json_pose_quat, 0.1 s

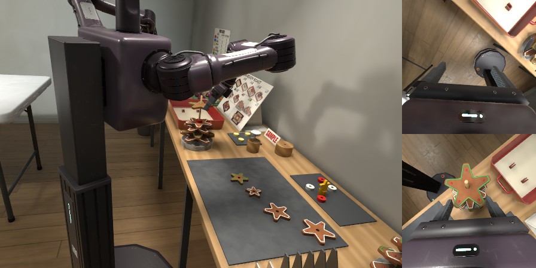R 453 4 208, -22 42 -88, 89 46 0, 78. L 384 403 255, 0 0 -100, 5 -100 0, 110. Base. Camera -368 -758 555, 66 64 -40, 72 -68 10
{"right": {"position": [0.453, 0.004, 0.208], "rotation": [0.208, -0.505, -0.828, -0.125], "gripper": 0.078}, "left": {"position": [0.384, 0.403, 0.255], "rotation": [0.000, -1.000, -0.023, 0.001], "gripper": 0.110}, "base": [0.000, 0.000, 0.000]}

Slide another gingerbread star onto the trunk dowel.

{"right": {"position": [0.453, 0.004, 0.168], "rotation": [0.208, -0.505, -0.828, -0.126], "gripper": 0.074}}
